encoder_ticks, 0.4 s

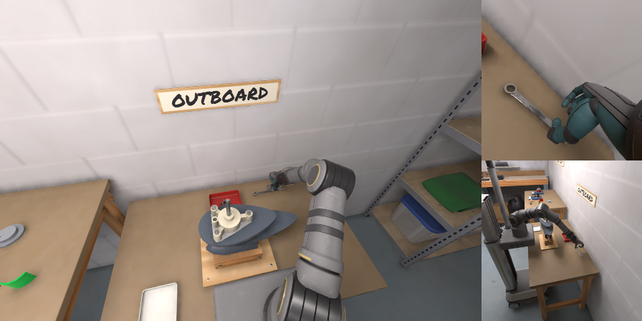R joints 35 61 19 86 47 1 -76, 588 -145 48, 1 0 -100, 100 -1 1, 15, tips 14 20 90, 14 59 92, 5 36 62. Torso joints 540. Base. Head -12 44. Camera 20 141 817, 70 -15 -69, -21 -98 0
2441,2739,2261,3026,2581,2064,1186,15,14,20,90,14,59,92,5,36,62,540,0,0,2048,1912,2549

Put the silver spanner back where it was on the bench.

2421,2581,2158,3081,2572,2194,1253,15,15,19,90,14,59,91,5,36,62,540,0,0,2048,1913,2548
